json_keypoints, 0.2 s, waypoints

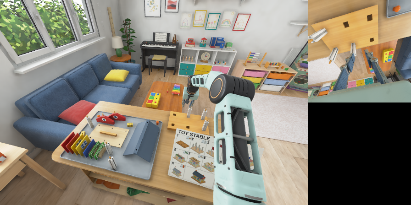R 762 68 196, 34 1 -94, -1 100 0, 40. Base. Camera 3 154 810, 76 17 -63, 22 -98 0
{"arm": {"points": [721.6, 67.0, 308.8, 762.8, 37.5, 195.9, 761.9, 97.7, 195.9]}, "base": [0.0, 0.0, 0.000]}

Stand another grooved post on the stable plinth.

{"arm": {"points": [680.8, 101.1, 314.1, 721.6, 72.1, 200.9, 719.6, 132.3, 200.9]}, "base": [0.0, 0.2, 0.000]}
